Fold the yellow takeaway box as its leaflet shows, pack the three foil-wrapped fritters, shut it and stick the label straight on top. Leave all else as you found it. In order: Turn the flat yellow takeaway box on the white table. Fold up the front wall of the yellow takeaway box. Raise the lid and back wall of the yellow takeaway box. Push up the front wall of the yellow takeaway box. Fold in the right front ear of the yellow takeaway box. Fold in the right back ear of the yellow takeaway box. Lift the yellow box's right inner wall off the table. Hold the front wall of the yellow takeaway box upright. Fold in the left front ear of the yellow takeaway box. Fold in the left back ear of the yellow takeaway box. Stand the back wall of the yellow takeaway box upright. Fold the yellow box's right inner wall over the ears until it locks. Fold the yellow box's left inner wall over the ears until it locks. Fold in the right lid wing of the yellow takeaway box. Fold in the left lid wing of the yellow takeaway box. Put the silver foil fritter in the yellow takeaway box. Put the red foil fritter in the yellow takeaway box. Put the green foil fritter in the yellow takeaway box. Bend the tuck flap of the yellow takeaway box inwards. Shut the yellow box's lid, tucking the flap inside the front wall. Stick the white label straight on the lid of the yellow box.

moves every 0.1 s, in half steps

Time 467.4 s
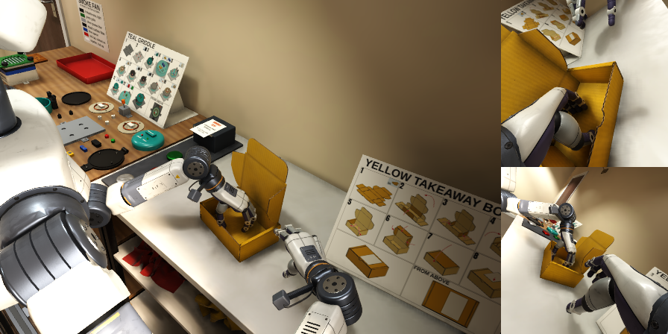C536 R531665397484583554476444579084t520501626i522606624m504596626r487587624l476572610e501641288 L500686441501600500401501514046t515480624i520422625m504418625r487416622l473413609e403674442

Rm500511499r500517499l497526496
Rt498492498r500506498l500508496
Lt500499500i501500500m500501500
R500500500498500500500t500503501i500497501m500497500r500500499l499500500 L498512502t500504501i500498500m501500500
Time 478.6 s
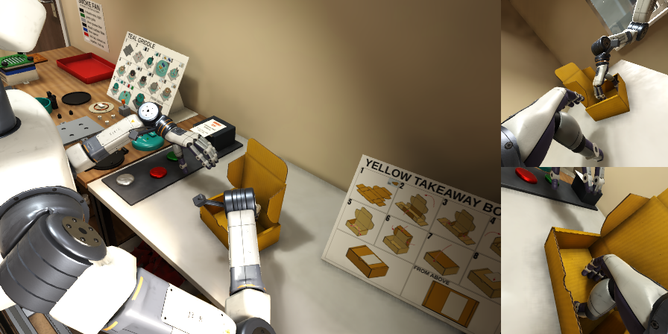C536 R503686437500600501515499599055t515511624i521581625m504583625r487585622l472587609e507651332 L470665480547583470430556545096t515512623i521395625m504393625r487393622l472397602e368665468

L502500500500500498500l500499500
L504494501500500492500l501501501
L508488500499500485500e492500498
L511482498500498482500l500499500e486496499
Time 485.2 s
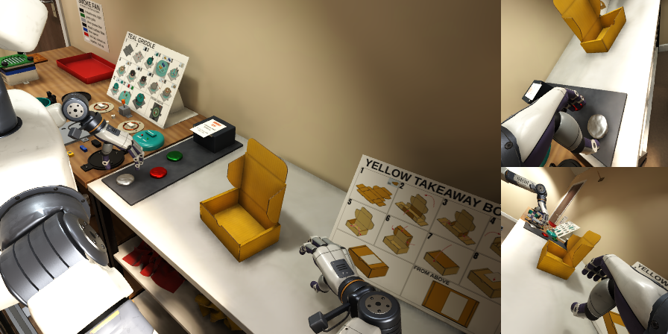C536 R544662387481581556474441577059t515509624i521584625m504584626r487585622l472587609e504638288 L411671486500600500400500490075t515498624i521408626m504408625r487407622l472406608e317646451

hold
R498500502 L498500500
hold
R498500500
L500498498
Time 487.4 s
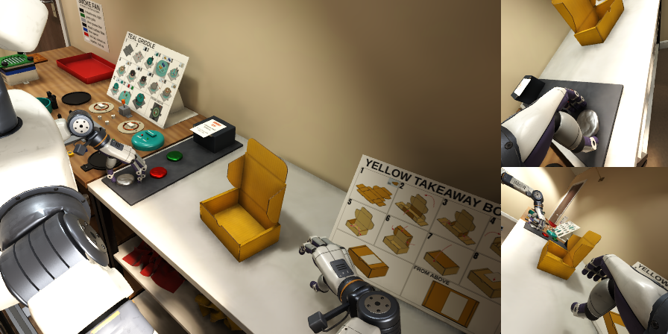C536 R544662387481581555474441577059t515509624i521584625m504584626r487585622l472587609e503638288 L412684486500600500400500490066t515492624i521412626m504411625r488411622l472413609e318649446

Lt500495500i500504500m500505500
Lt500495500i500504500m500505500r500505500l500505500
Lt500496500i500504500m500505500r500505500l500506500
Lt500496500i500504500m500505500r500505500l500506500
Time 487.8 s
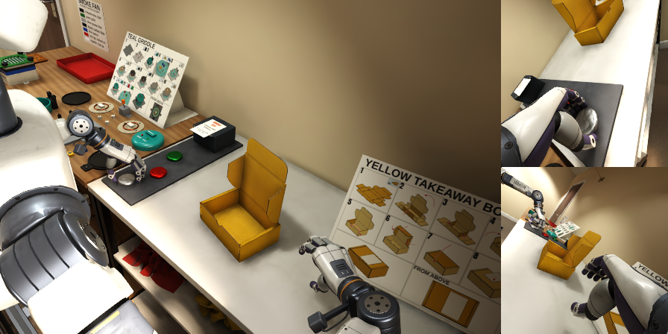C536 R544662387481581555474441577059t515509624i521584625m504584626r487585622l472587609e503638288 L412684486500600500400500490057t515488624i521416626m504415625r488418622l472421609e318649446

Lt500496500i500504500m500505500r500505500l500506500
Lt500496500i500505500m500505500r500505500l500506500
Lt500496500m500505500r500505500l500506500
Lt500501500m501500500r500505500l500506500
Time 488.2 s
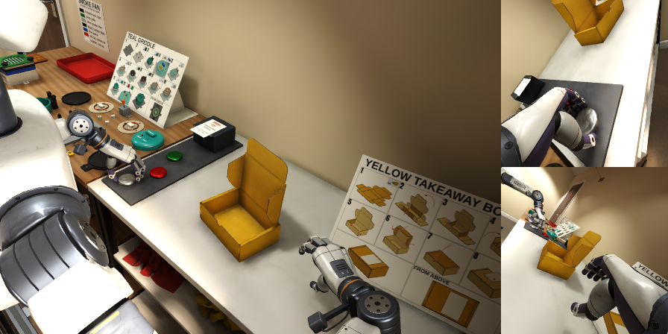C536 R544662387481581555474441577059t515509624i521584625m504584626r487585622l472587609e503638288 L412684486500600500400500490053t515486624i521419626m504418625r488424622l472429609e318649447

Lt500497500i500501500m500501500r500500499l500493500
Lt500494500i500502500r500499500
Lr500498500
Lt500493500i500503500m500502500l501498500
Lm500503499r500501500l501501500
Li500504499
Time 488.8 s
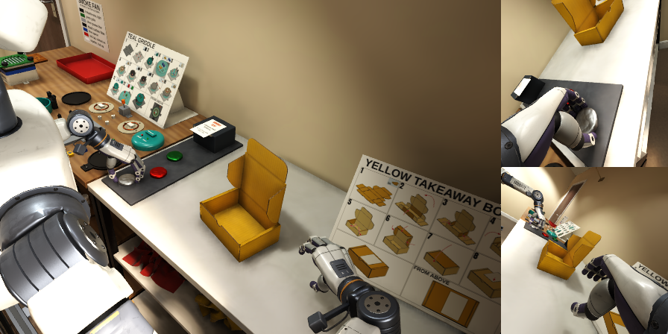C536 R544661387481581555474441577059t515509624i521584625m504584626r487585622l472587609e503638288 L412684486500600500400500490052t515485625i521418626m504418625r488424622l473422609e318648447

Ll500501500
L500482500
L500444502
L504414499
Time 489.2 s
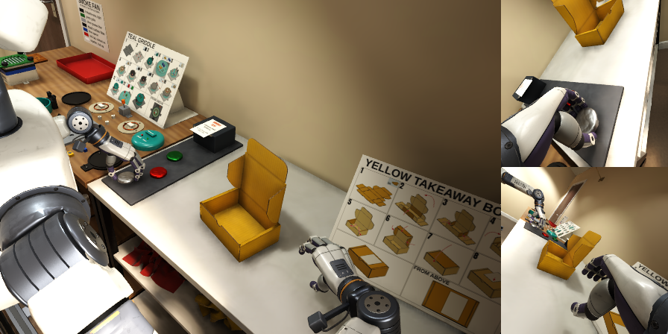C536 R544662387481581555474441577059t515509624i521584625m504584626r487585622l472587609e503638288 L412680486500600500400500490051t515485625i521419625m504419625r488424622l473423609e318647448

L512404492
L526424483
L540454474
L550478467
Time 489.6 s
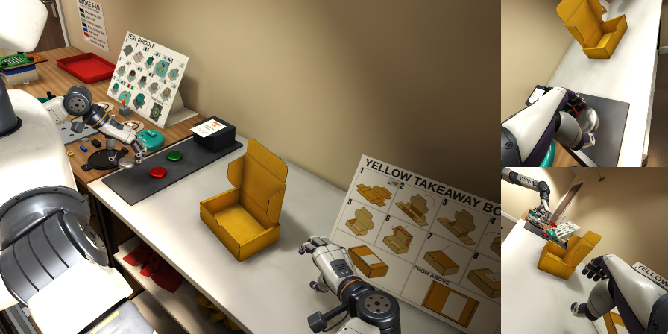C536 R544661387481581555474441577059t515509624i521584625m504584626r487585622l472587609e503638288 L416664483500600500400500490051t515485625i521419625m504419625r488424622l473423609e320644458

L552486464500502500500
L554490464
L556496465e543502550
L558500465e551508547
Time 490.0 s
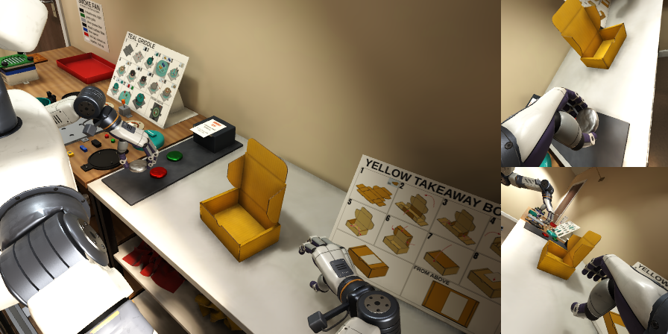C536 R544661387481581555474441577059t515509624i521584625m504584626r487585622l472587609e503638288 L427662476500600500400500491051t515485625i521419625m504419625r488424622l473423609e327643469

L558500465
L557500463
L557498461
L556498458
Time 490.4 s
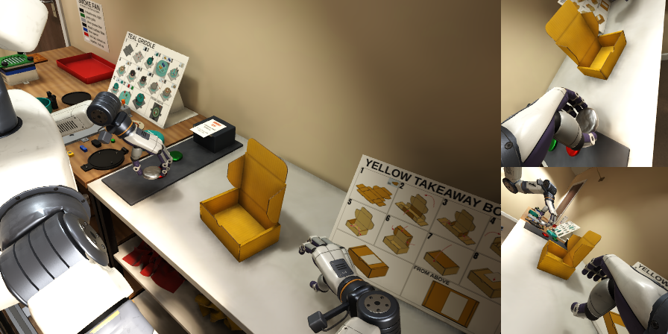C536 R544661387481581555474441577059t515509624i521584625m504584626r487585622l472587609e503638288 L439662468500600501400500491051t515485625i521419625m504419625r488424622l473423609e340646478

L556498458t501494499i500503500m500502500
L554500458
L555500460e585542493
L555500462e584540489
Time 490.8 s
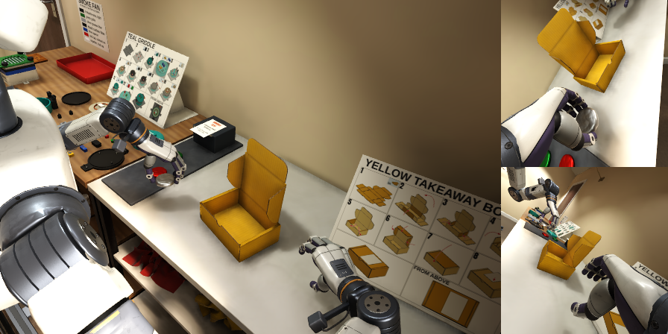C536 R544661387481581555474441577059t515509624i521584625m504584626r487585622l472587609e503638288 L450662460500600500400500491051t515485624i521419625m504419625r488424622l473423609e357654479

L557500463
L557500463
L555500462
L555500460
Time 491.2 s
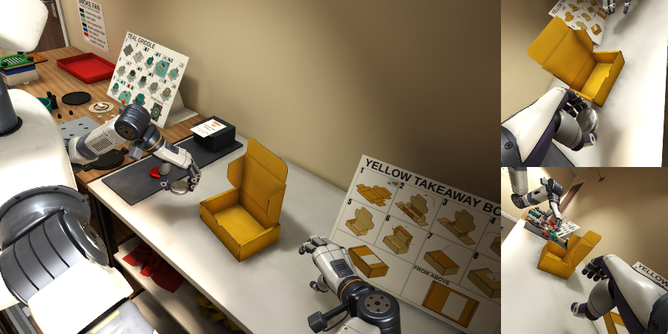C536 R544662387481581555474441577059t515509624i521584625m504584626r487585622l472587609e503638288 L462662453500600500400500491051t515485624i521419625m504419625r488424622l473423609e374660476

L557500461
L565500461498498500500
L580500458498494500500
L591502458500490500500
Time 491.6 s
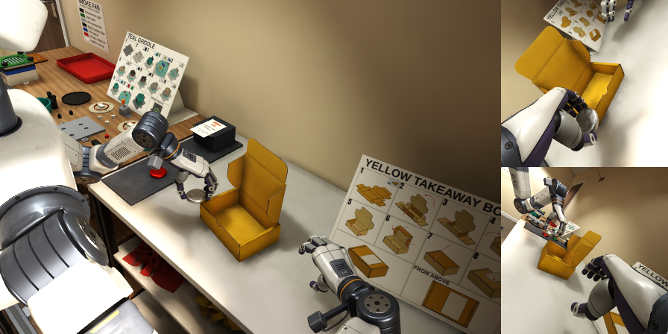C536 R544661387481581555474441577059t515509624i521584625m504584626r487585622l472587609e503638288 L475662444500600500401500489051t515485624i521419625m504419625r488424622l473423609e391663471

L594502460500488498500
L593502464500486498500
L590502468500484498500e585484473
L590506468500484500500e580462498
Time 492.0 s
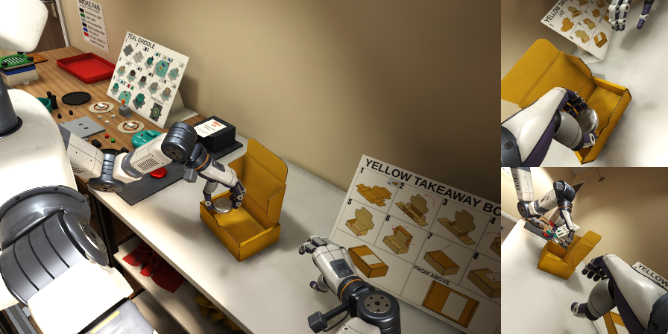C536 R544662387481581555474441577059t515509624i521584625m504584626r487585622l472587609e503638288 L494663436500600500402500480051t515485624i521419625m504419625r488424622l473423609e410662464

L588512469500484500500e574446517
L568528477500488498500e550458515
L535552487500492498500e511492504
L511570496
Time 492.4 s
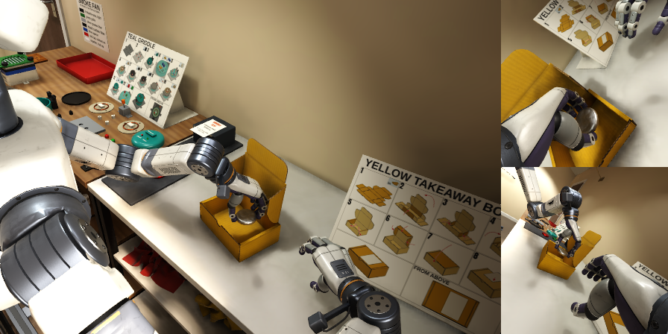C536 R544662387481581555474441577059t515509624i521584625m504584626r487585622l472587609e503638288 L508669431500600501404500471051t515485624i521419625m504419625r488424622l473423609e421654466

L500576500
L498566502
L498548500
L500532500
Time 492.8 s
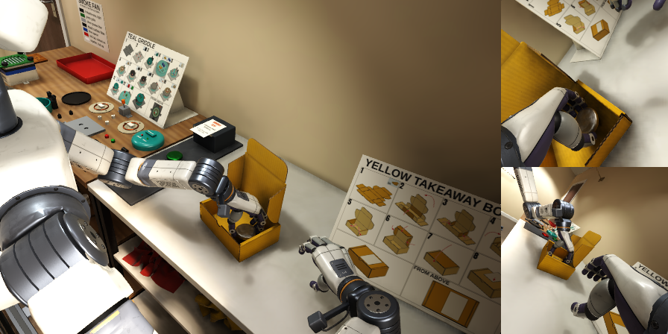C536 R544661387481581555474441577059t515509624i521584625m504584626r487585622l472587609e503638288 L508682431500600500404500471051t515485624i521419625m504419625r488424622l473423609e416659464

L500524500
L500518502
hold
hold
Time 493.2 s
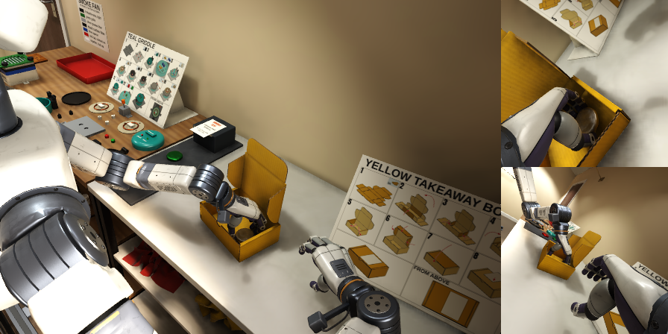C536 R544661387481581555474441577059t515509624i521584625m504584626r487585622l472587609e503638288 L508686432500600500404500471051t515485624i521419625m504419625r488424622l473423609e415660464

hold
Lt500497500i500502500m500501500
L500500500t499500500i500501500m500501500
Lt500502500i500498500m500498500r500498500l500498500
Lt500504500i500495500m500495500r500495500l500495500
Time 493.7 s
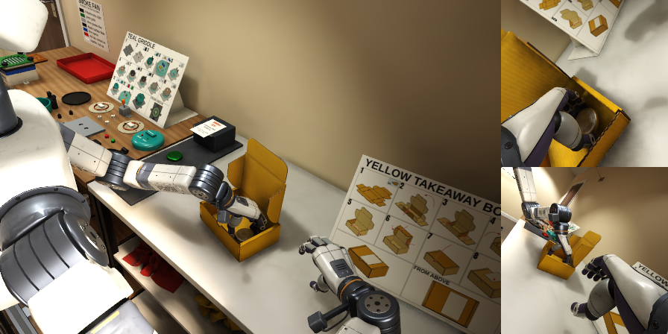C536 R544662387481581555474441577059t515509624i521584625m504584626r487585622l472587609e503638288 L508686432500600500404500471054t515486625i521418625m504417625r488424622l472422609e415660464

Lt500509500i500492500m500492500r500488500l500488500
Lt500508500i500495500m500495500l501492500
Lt500505500i500499500m500499500l501496500
Lt500501500i500501500l500498500
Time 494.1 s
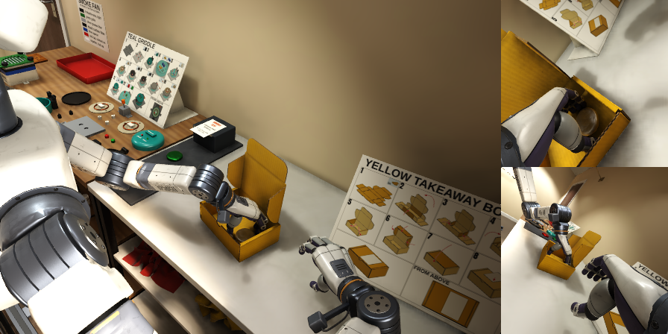C536 R544662387481581555474441577059t515509624i521584625m504584626r487585622l472587609e503638288 L508686432500600500404500471067t515494625i521412625m504412625r488413622l473412609e414660464

hold
hold
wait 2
L500484500
L500458500
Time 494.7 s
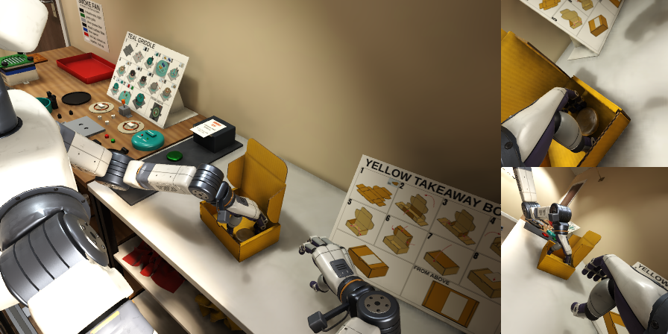C536 R544662387481581555474441577059t515509624i521584625m504584626r487585622l472587609e503638288 L508685432500600500404500471066t515494625i521413625m504413625r488412622l473412609e415659464

L500434500
L500428498
L500428498
L500428500e532466515
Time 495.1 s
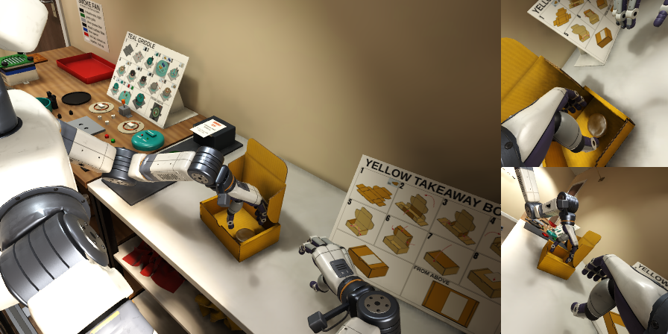C536 R544662387481581555474441577059t515509624i521584625m504584626r487585622l472587609e503638288 L508671432500600500404500471066t515494625i521413625m504413625r488412622l473412609e420656465

L476442509500504500500e507460544
L434468525500512500500e458474565
L423492527500514502500
L452500516
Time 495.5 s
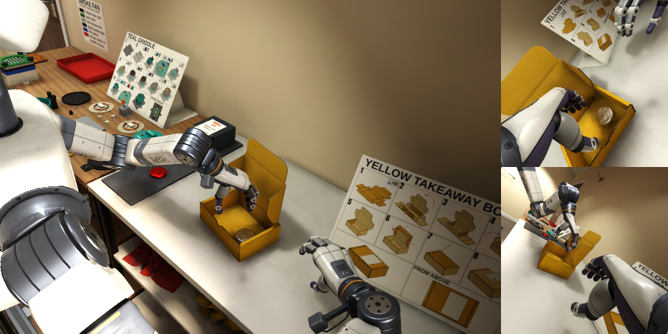C536 R544662387481581555474441577059t515509624i521584625m504584626r487585622l472587609e503638288 L499663435500600500403500477066t515494625i521413625m504413625r488412622l473412609e415651475

hold
hold
hold
hold
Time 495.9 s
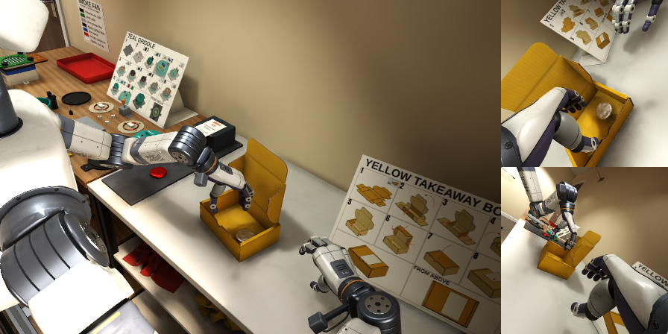C536 R544662386481581556474441577059t515509624i521584625m504584626r487585622l472587609e503638288 L497663435500600500403500478066t515494625i521413625m504413625r488412622l473412609e413651476

hold
L500500502
L500500502
hold
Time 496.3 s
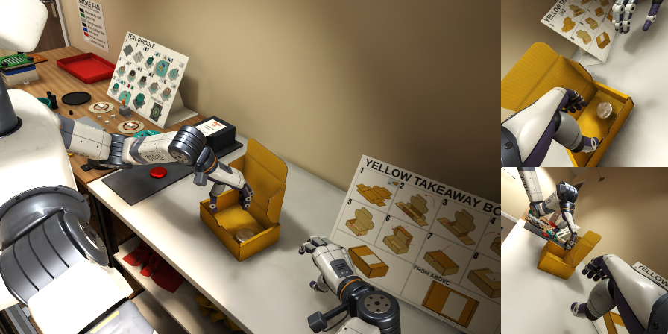C536 R544662387481581555474441577059t515509624i521584625m504584626r487585622l472587609e503638288 L497663436500600500403500478066t515494625i521413625m504413625r488412622l473412609e413651476

hold
L456498515500508500500t500504500i500496500m500496500r500495500l500495498
L412496531500516500500
L385496541500520500500m500496500
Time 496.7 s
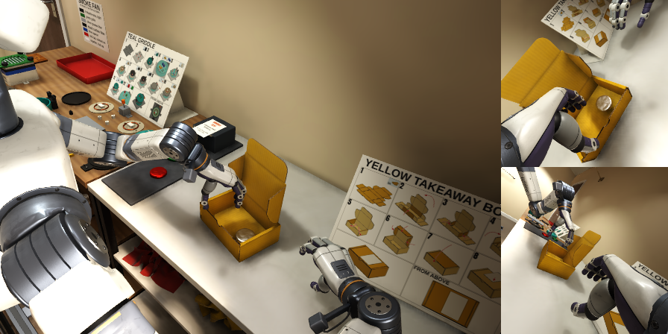C536 R544662386481581556474441577059t515509624i521584625m504584626r487585622l472587609e503638288 L489663439500600500401500483072t515497625i521410625m504410625r487409622l473410609e405651480

L389496540498518500500
L415498544500512500500i500499500l499496499
L447500546
L465502550
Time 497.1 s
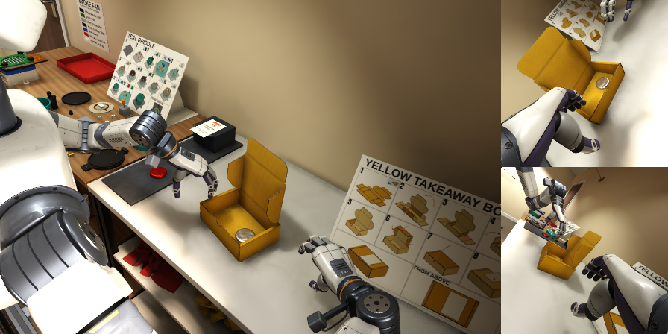C536 R544661387481581556474441577059t515509624i521584625m504584626r487585622l472587609e503638288 L471662448501600500400501492075t515498625i521408625m504408625r487408622l473407608e384648489

L465502550
L463502550
L465500550
L465502550
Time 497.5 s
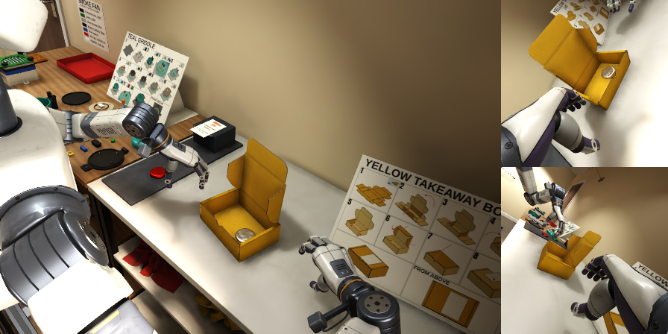C536 R544661387481581556474441577059t515509624i521584625m504584626r487585622l472587609e503638288 L464663458500600500400500492075t515498625i521408625m504408625r487408622l472406608e370642493

L465502550
L465502550
L465500550e436446513
L465500550
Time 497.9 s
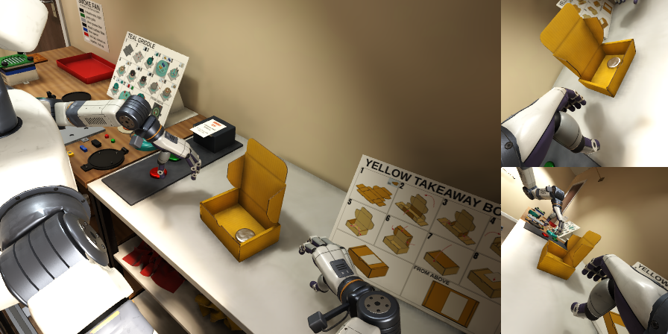C536 R544662387481581556474441577059t515509624i521584625m504584626r487585622l472587609e503638288 L457663468500600500400500492075t515498625i521408625m504408625r487408622l472406608e357632495

L463502550
L465502550
L465502550
L465502552
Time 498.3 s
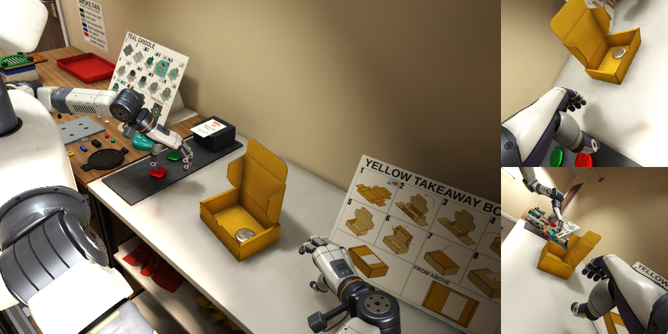C536 R544661387481581556474441577059t515509624i521584625m504584626r487585622l472587609e503638288 L450663478500600500400500492075t515498625i521408625m504408625r487408622l472406608e345620496

L463502550
L463502550
L463502550
L465502550
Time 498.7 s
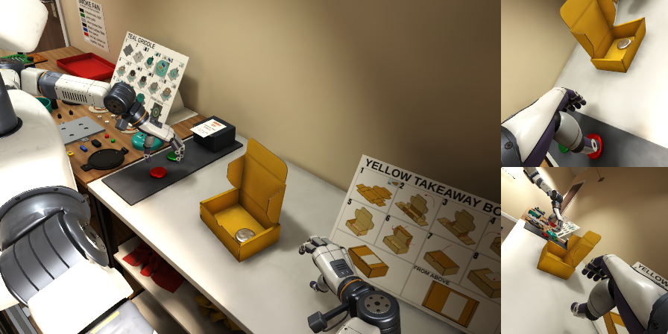C536 R544661387481581556474441577059t515509624i521584625m504584626r487585622l472587609e503638288 L442664489500600500400500491075t515498625i521408625m504408625r487408622l472406608e336605495

L465506548
L469530543
L477550534
L486544519
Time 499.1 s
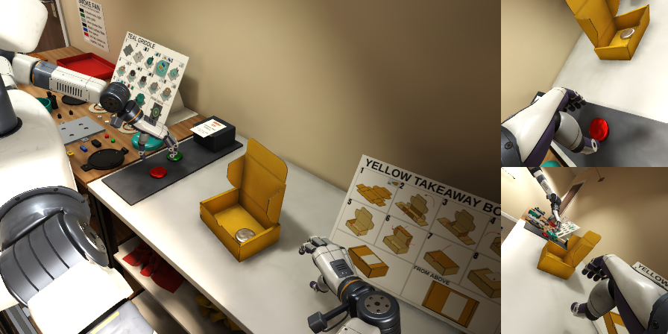C536 R544662387481581556474441577059t515509624i521584625m504584626r487585622l472587609e503638288 L436669497500600500400500491075t515498625i521408625m504408625r487408622l472406608e333595494

hold
hold
hold
hold
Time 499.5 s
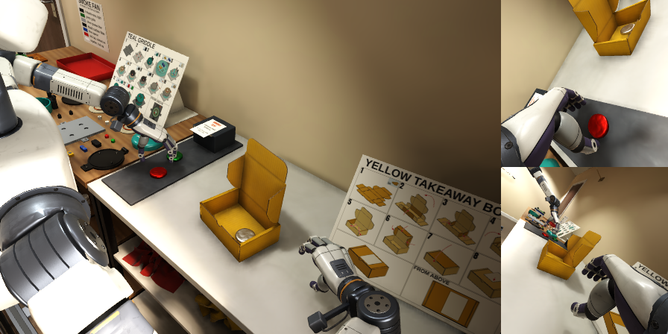C536 R544661387481581555474441577059t515509624i521584625m504584626r487585622l472587609e503638288 L435671498500600500400500491075t515498625i521408625m504408625r487408622l472406608e333596494

hold
hold
L502500498
hold
hold
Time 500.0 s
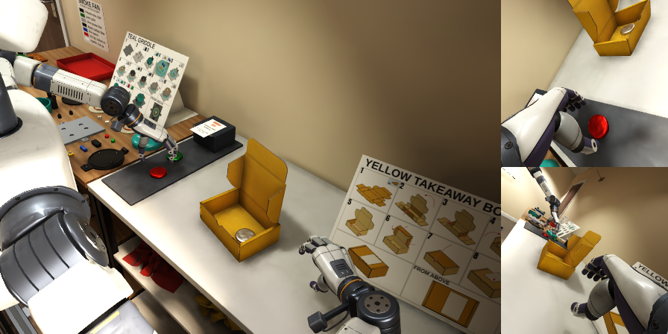C536 R544661387481581555474441577059t515509624i521584625m504584626r487585622l472587609e503638288 L436671498500600500400500491075t515498625i521408625m504408625r487408622l472406608e334596494

hold
L502522500
L504542501
L504550499
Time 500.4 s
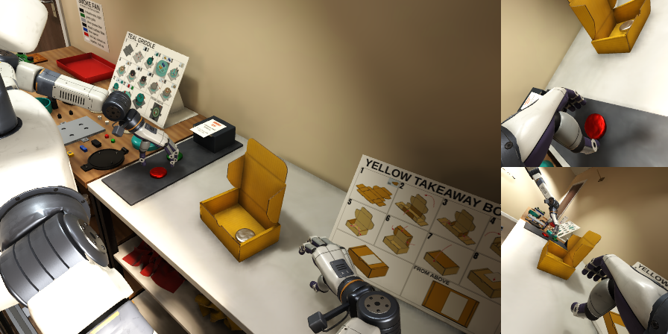C536 R544662387481581555474441577059t515509624i521584625m504584626r487585622l472587609e503638288 L436676498500600500400500491075t515498625i521408625m504408625r487408622l472406608e334600495

L502542500
L500538500
L498536500
L500522500
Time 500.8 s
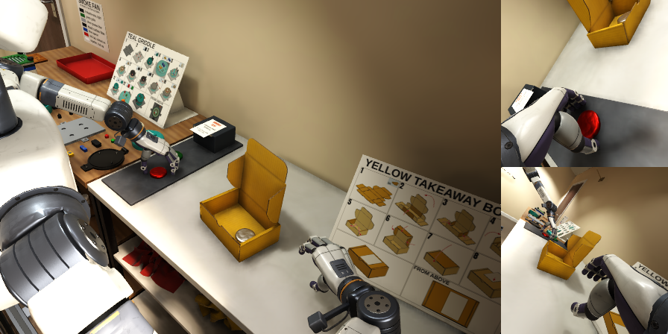C536 R544661387481581555474441577059t515509624i521584625m504584626r487585622l472587609e503638288 L436684498500600500400500491075t515498625i521408625m504408625r487408622l472406608e335606494

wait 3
Lt500496500i500506500m500505500r500505500l500503501
L500502500
Lt500496500i500505500m500505500r500505500l500508501
Lt500496500i500505500m500505500r500505500l500507501
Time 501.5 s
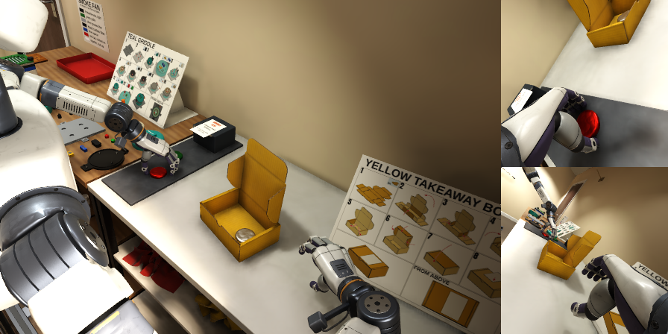C536 R544662387481581555474441577059t515509624i521584625m504584626r487585622l472587609e503638288 L436684498500600500400500491067t515495625i521414625m504412625r488412622l473411609e335607494

Li500505500r500505500l500506500
Lt500496500i500505500m500505500r500505500l500505500
Lt500496500i500505500m500505500r500505500l500505500
Lt500496500i500505500m500505500r500505500l500506500
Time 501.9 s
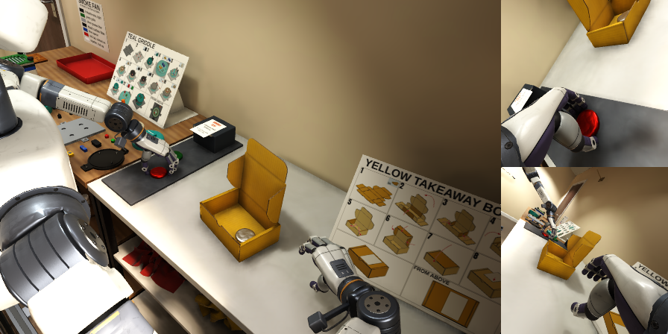C536 R544662387481581555474441577059t515509624i521584625m504584626r487585622l472587609e503638288 L436684498500600500400500491059t515492625i521419625m504416625r488418622l473419609e335607494

Lt500496500i500505500m500505500r500505500l500506500
Lt500496500i500505500m500505500r500505500l500505500
Lt500495500i500505500m500505500r500505500l500505500
Lt501500500i500501500m500505500r500505500l500505500
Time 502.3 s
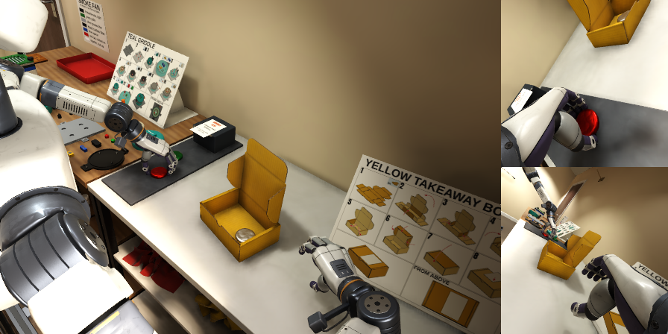C536 R544662387481581555474441577059t515509624i521584625m504584626r487585622l472587609e503638288 L436684498500600500400500491053t515490625i521422626m504421625r488425622l472426609e335607494

Lt500498500i500501500m499500500r500502500l500499500
Lt500493500i500503500m500501500
hold
Li500504500m500502500r500501500l500501500
Lt500493499i500505499m500503499
Lr500502500
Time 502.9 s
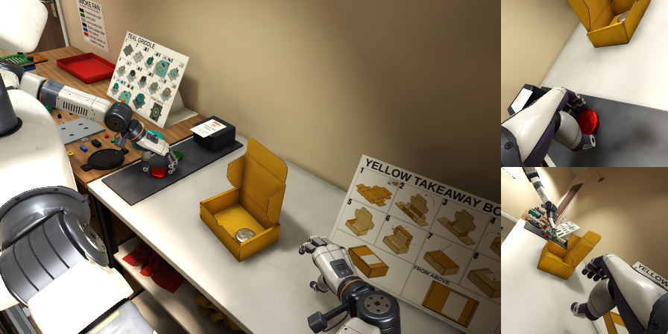C536 R544662387481581555474441577059t515509624i521584625m504584626r487585622l472587609e503638288 L436684498500600500400500491051t515488625i521422626m504422625r488428622l472426609e335607494

Li500505499
L500480500
L500444500
L505412497
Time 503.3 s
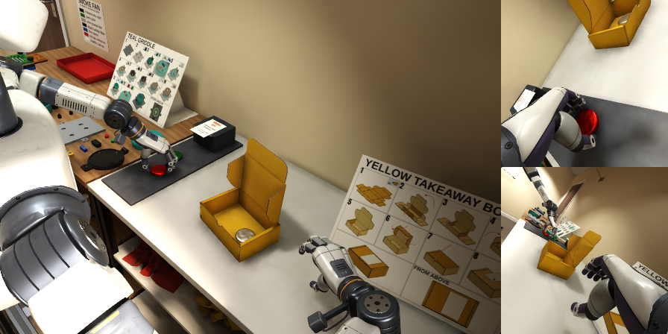C536 R544662387481581555474441577059t515509624i521584625m504584626r487585622l472587609e503638288 L436680498500600500400500491051t515488624i521423625m504422625r488429622l472427609e335603495

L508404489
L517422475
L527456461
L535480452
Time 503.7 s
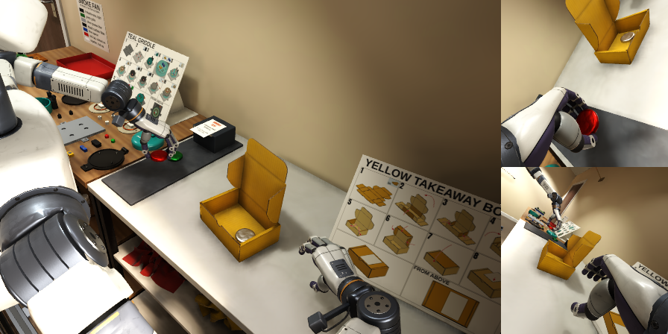C536 R544661386481581555474441577059t515509624i521584625m504584626r487585622l472587609e503638288 L439664493500600500400500491051t515488624i521423625m504422625r488429622l472427609e335599495

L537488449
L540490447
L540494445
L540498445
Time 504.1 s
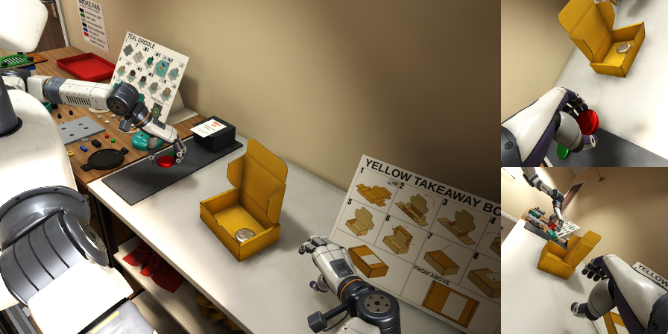C536 R544661387481581555474441577059t515509624i521584625m504584626r487585622l472587609e503638288 L447662483500600500400500491049t515487624i521424625m504422625r488429622l472427609e342615496

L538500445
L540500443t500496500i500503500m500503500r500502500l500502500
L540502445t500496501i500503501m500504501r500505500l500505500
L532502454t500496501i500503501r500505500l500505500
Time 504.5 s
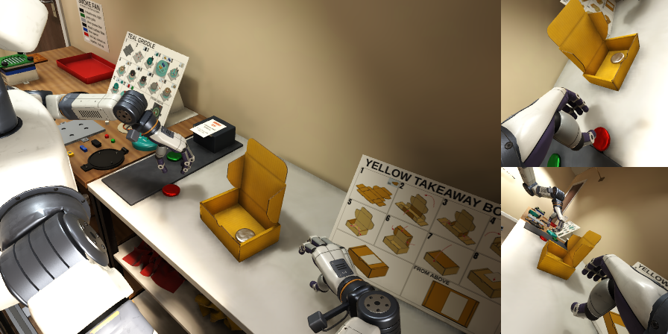C536 R544661387481581555474441577059t515509624i521584625m504584626r487585622l472587609e504638288 L455662471500600500400500491038t515480624i521429625m504427625r488431622l472429609e354630496

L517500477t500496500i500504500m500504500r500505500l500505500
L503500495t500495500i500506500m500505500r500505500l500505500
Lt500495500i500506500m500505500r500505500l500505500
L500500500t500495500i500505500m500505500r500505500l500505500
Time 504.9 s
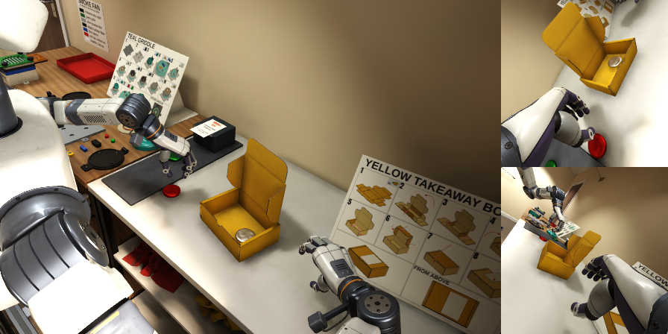C536 R544661387481581555474441577059t515509624i521584625m504584626r487585622l472587609e503638288 L457662468500600500400500491027t515475624i521434626m504432625r488437622l472435609e357633495

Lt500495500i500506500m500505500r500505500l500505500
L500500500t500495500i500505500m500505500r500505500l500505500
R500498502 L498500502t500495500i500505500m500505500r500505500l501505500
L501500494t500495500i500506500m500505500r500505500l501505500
